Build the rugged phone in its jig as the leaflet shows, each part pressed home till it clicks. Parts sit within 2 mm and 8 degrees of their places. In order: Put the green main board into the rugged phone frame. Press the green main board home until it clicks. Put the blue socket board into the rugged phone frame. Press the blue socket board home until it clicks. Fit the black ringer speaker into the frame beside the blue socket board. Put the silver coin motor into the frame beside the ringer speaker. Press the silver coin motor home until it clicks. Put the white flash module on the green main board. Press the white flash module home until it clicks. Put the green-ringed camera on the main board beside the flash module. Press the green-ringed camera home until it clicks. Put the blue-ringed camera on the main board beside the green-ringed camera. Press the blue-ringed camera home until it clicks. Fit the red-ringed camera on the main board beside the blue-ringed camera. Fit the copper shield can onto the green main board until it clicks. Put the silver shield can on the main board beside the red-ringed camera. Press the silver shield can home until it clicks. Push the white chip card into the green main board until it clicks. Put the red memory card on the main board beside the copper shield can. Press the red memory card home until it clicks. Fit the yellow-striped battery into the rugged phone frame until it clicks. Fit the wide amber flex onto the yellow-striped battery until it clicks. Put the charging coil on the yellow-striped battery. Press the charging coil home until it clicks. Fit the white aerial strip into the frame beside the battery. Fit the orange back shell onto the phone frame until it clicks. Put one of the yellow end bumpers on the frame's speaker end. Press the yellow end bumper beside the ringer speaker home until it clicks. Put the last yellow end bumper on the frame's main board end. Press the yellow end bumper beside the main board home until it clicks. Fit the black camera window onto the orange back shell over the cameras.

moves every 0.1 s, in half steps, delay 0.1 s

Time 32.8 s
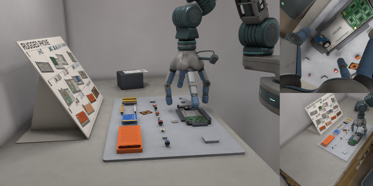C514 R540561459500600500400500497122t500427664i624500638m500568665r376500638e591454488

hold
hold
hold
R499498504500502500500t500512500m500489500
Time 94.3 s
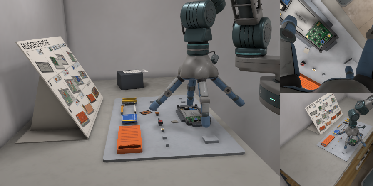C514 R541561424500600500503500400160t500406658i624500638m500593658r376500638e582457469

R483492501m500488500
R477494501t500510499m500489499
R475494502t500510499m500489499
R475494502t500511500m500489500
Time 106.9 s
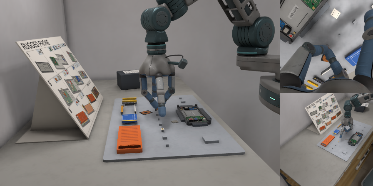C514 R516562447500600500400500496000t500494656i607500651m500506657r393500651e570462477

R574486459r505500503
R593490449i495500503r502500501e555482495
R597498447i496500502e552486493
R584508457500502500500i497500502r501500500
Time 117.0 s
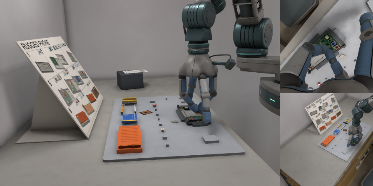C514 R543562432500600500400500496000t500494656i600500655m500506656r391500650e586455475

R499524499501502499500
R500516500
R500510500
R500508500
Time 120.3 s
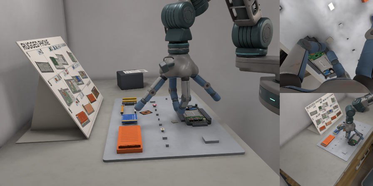C514 R530561432500600500476500597010t500485657i624500638m500514657r376500638e577459471

R490508496500496500500
R481518494
R483522493500496500500
R490520496
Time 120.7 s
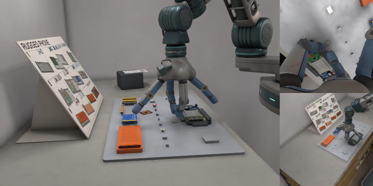C514 R528563431500600500474500597010t500485657i624500638m500514657r376500638e575461470

R496518499
R500516500
R500510500
R500504500
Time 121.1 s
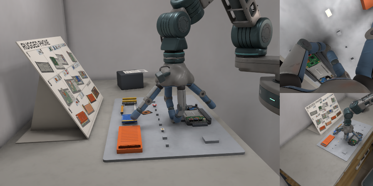C514 R526567430500600500473500596010t500485657i624500638m500514657r376500638e573463469

R500502500
hold
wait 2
Rt500504500m500495500
hold
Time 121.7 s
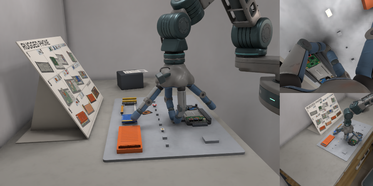C514 R526568430500600500473500596010t500485657i624500638m500514657r376500638e573463468

Rt500504500m500495500
Rt500504500m500495500
Rt500504500m500495500
Rt500505500
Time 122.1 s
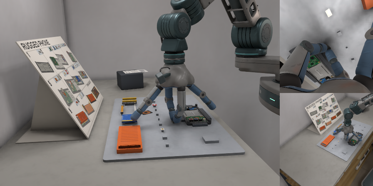C514 R526568430500600500473500596000t500490657i624500638m500509658r376500638e573463468

Rt500504498i499500501m500493496r501500501
Rt500510494i496500503m500483490r503500503
Rt500516490i493500506m500475483r505500505
Rt500517490i493500506m500475483r507500505
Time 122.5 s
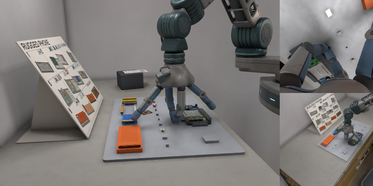C514 R526567430500600500473500596000t500492657i623500639m500507658r377500639e573463468

R500496500i493500505r507500505
R500490500i493500505r507500505
R500480500i493500505r507500505
R500472500i493500505r507500505
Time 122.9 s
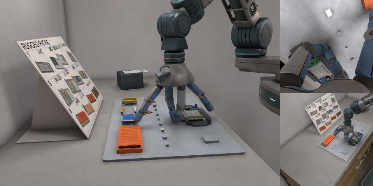C514 R526567430500600500473500596000t500492657i614500646m500507658r385500645e573462469

R504472501500502500500i493500505r507500505
R514480502500508500500i493500504r507500504
R531488504500518500500i494500504r507500504
R550492507500530500500r508500504
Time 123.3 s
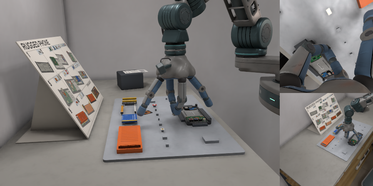C514 R528561431500600500475500597000t500492657i606500652m500507658r393500651e576460470

R554498508500530500500i496500502
R540504506501522499500i499500500r506500503
R521506503501514499500i501500499
Ri499500500
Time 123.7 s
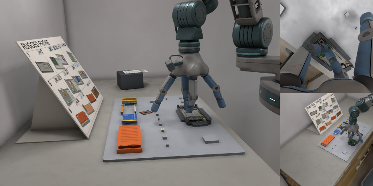C514 R537560432500600500493500600000t500492657i602500654m500507658r400500654e582457473

Ri497500501
R500500500
Ri496500502
R500506500i498500501
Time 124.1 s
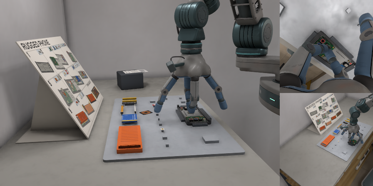C514 R538561432500600500497500600000t500492657i599500655m500507658r403500656e582456473

R499514501
R499518501
R500518500
R500514500
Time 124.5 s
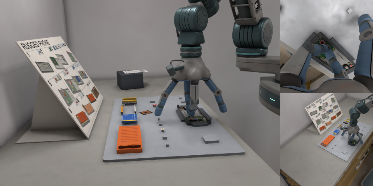C514 R538564432500600500497500600000t500492657i598500656m500507658r403500656e581457472

R500508500499500501500
hold
hold
hold
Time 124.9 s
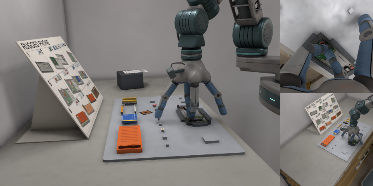C514 R538566432500600500497500600000t500492657i598500656m500507658r403500656e581458472

Rt500516490m500475483
Rt500511493i507500497m500482488r493500497
Rt500501498i515500491m500496496r485500492
Rt500494500i519500488m500506499r480500488
Rt500493500m500508500
Rt500494501i513500490m500507501r488500490
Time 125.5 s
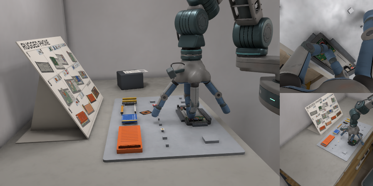C514 R538566432500600500497500600000t500491656i610500649m500508657r390500649e581458472

Rt500495502i509500492r492500493
Rr494500494
Rt500495502
Rt500495502i501500499
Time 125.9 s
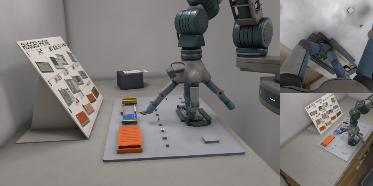C514 R538565432500600500497500600007t500488656i623500639m500514657r378500640e581458472

Rt500494503i500500501
R500496497t500494503r500500501
R499492499t500493503i501500500
R500492503507500501500r499500500
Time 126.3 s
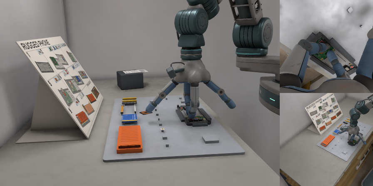C514 R538565433500600500497500600009t500487657i624500638m500514657r376500638e581457472

R501494511514500499500t500501500
R501498511516500500500t500504499
R499504510513500501500
R500506506t500502499
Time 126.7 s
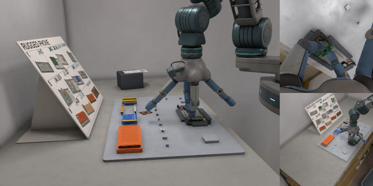C514 R538564434500600507497493600012t500483659i624500638m500515657r375500638e581457470

R500508503
R499510501
R500510500
R500510500
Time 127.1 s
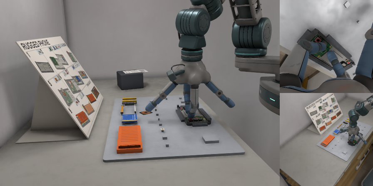C514 R538565435499599510497490599009t500486657i624500638m500515657r375500638e581458469

R500512503
R500512503t500497501
Rt500496502
hold
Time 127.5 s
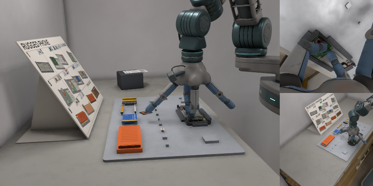C514 R538566435499600510497490599007t500488656i624500638m500514657r375500638e580458468

Rt500495503
hold
Rt500494503
Rt500494504
R500500503t500493504
R500490503
R499482501t500493503
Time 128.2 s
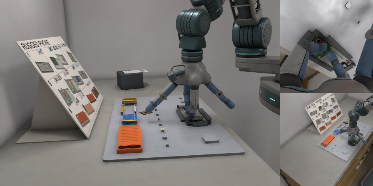C514 R538566435499600510497490599009t500487657i624500638m500514657r375500638e580458469

R499478499t500498501
R491478489t500503498
R479482476497500500500t500504498e491510495
R459484453494500500500t500504498
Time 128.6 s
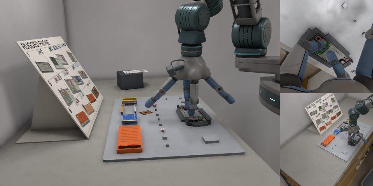C514 R538562435499599510497490599015t500481660i624500638m500515657r375500638e581457469

R444486437490500499500
R435494426490500499500
R436502430490500499500
R453508448492500501500
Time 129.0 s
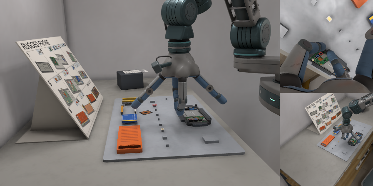C514 R526559422500600504497496600010t500485658i624500638m500515657r375500638e574462463

R468510467
R485506484496500502500
hold
hold
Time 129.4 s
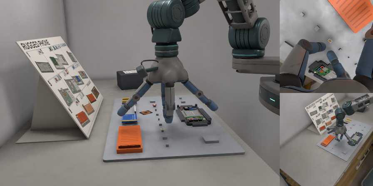C514 R519560413500600500497500600010t500485658i624500638m500515657r375500638e567466458

hold
R490508499
R482516500500498500500
R482520500
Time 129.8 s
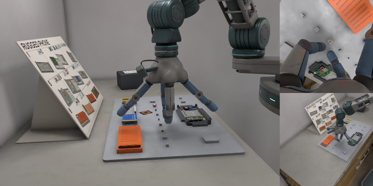C514 R518561413500600500497500600010t500485658i624500638m500515657r375500638e567466458

R489518501
R497514500
R499514501
R500510500
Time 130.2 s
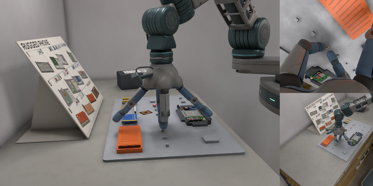C514 R516565413500600500496500600010t500485658i624500638m500515657r375500638e565469456

R500506500
hold
hold
hold
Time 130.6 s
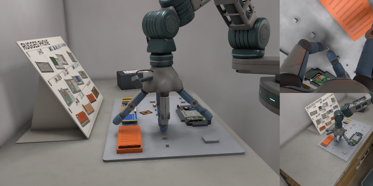C514 R516566413500600500496500600010t500485658i624500638m500515657r375500638e564469456

Rt500505500m500495500
hold
Rt500506500m500495500
Rt500506500m500495500
Rt500505497i499500501m500492496r501500501
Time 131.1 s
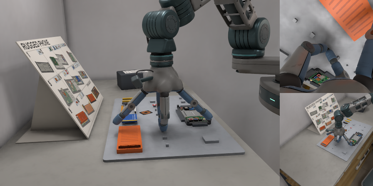C514 R516566413500600500496500600000t500491658i624500638m500510658r375500638e564469456

Rt500516490i497500503m500476485r503500503
Rt500525482i494500506m500463471r507500506
Rt500527481i493500506m500461467r507500506
Rt500526481i492500506r507500506
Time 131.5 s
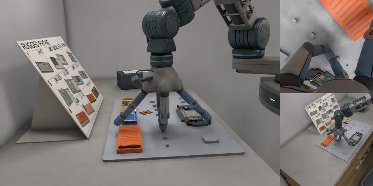C514 R516566413500600500496500600000t500494656i621500641m500507657r380500641e564469456

Ri493500506r507500505
Ri493500505r507500505
Ri493500505r507500505
Ri494500504r507500505
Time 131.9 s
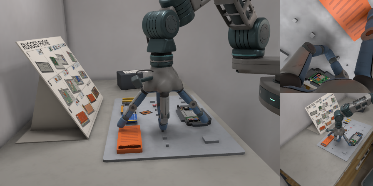C514 R516566413500600500496500600000t500495656i613500647m500507657r387500647e564469456

R500498500i494500504r507500505
R500492500r505500503
R500484500r501500500
R500478500r498500499
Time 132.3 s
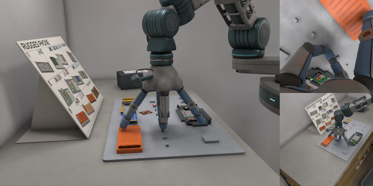C514 R516565413500600500496500600000t500495656i606500652m500507657r395500653e564469456

R506478505r501500500
R518480510r503500501
R537484522r501500501
R560486535r504500502
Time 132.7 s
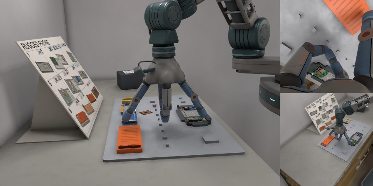C514 R518561415500600500496500600000t500495656i605500653m500507657r396500653e567466458

R574488547
R581492550r500500499
R582500549501502499500r501500500
R579506546r503500501
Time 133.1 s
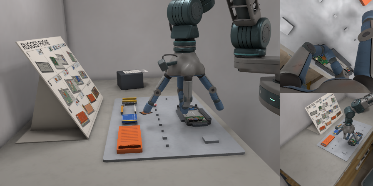C514 R534559424499600500496500600000t500495656i605500653m500507657r398500654e578459467

R566510540r505500502e546488535
R547512528
R528510517
hold
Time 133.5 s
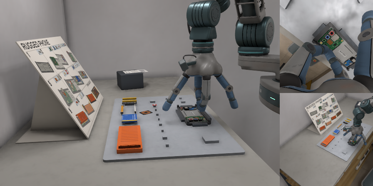C514 R547561432499600500497500600000t500495656i605500653m500507657r402500655e587455475

hold
R500500500
hold
R500506500
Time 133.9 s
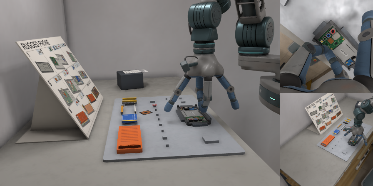C514 R547562432500600500497500600000t500495656i605500653m500507657r403500655e588455475

R499516499
R500520497
R500518497
R500512500
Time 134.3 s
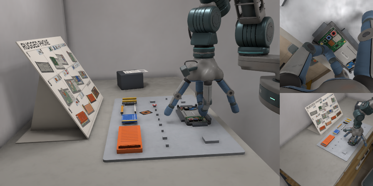C514 R547565432500600500497500600000t500495656i605500653m500507657r403500655e587456474

R500508500
hold
hold
hold
Rt500523484i502500499m500465472r497500499
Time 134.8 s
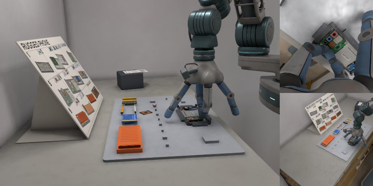C514 R547566432500600500497500600000t500495656i605500653m500507657r403500655e586457473

Rt500510492i509500494m500481486r487500493
Rt500496499i513500490m500501498r484500491
Rt500490501m500509501r481500487
Rr483500488
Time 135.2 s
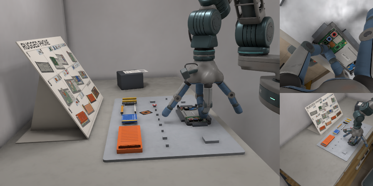C514 R547566432500600500497500600000t500492656i614500646m500508656r390500649e586457473

Rt500494502i506500495
Rt500495503i506500495
Rt500495503i505500495r498500498
Rt500494503
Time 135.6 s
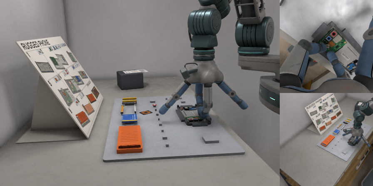C514 R547566432500600500497500600008t500488656i622500640m500515658r376500638e586456473

Rt500493503
R499500499t500493503
R500494497t500492503
R500488494496500502500t500492503
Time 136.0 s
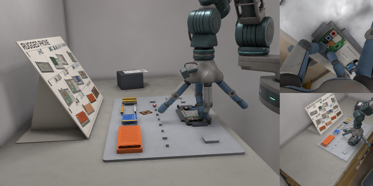C514 R547566432500600500497500600010t500487657i624500639m500516658r376500638e586456473

R501484490490500499500
R502484489487500499500t500501500
R506486487486500501500t500504499
R509492490489500501500t500504498
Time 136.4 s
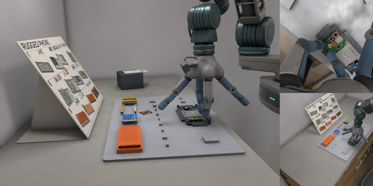C514 R547563430500600495497505600017t500480659i624500638m500516658r376500638e588455476

hold
R500500500499500499500t500501499
hold
hold
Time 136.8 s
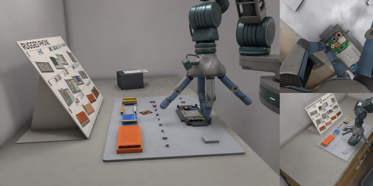C514 R548562429500599490497510599013t500484657i624500638m500516658r376500638e589454478

R500498500499490499500
R500496503499476499500
R499496504497454500500
R499496504496438499500
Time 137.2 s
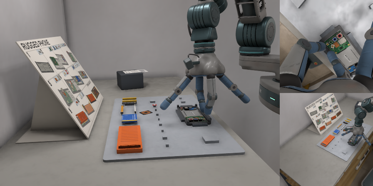C514 R548561429502599489484511598013t500484657i624500638m500516658r376500638e588454478

R502498504494428498500
R499498504494426498500
R499498504497426497500
R499500504497426497500
